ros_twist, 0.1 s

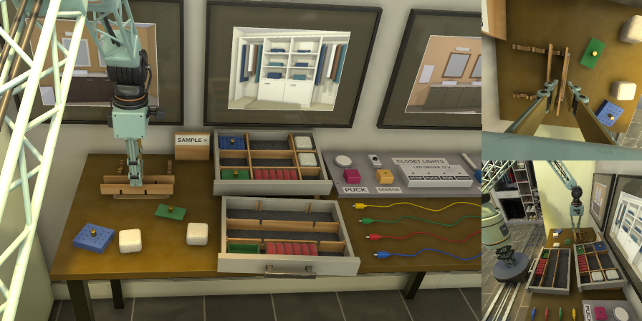R 910 -89 836, 0 0 -100, -100 2 0, 22. Camera -110 -226 1633, 80 -13 -58, -10 -99 7

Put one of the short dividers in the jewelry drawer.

twist: {linear: {x: -0.003, y: 0.008, z: -0.086}, angular: {x: 0.00, y: 0.00, z: 0.00}}
gripper: {position: 0.022}
